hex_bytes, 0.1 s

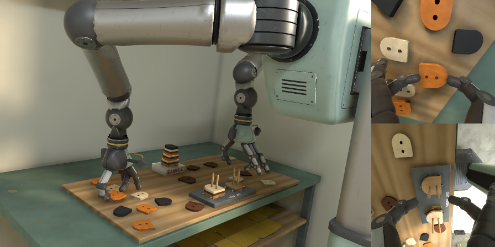R 209 339 1128, 1 100 -1, 70 -1 -71, 54, tips 0 -36 133, 23 102 129, 0 36 136, -23 102 129. L -169 414 967, 0 100 2, -45 1 -90, 46, tips 0 34 130, 23 -89 139, 0 -30 131, -23 -88 140. Base. Camera 444, 2 18 98, 100 -10 0

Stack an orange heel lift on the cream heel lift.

80778F7908057F69158C98008008008008008008008008008008008008357CA73280C80D865C0A80080080080080080080080D800800819810800800800
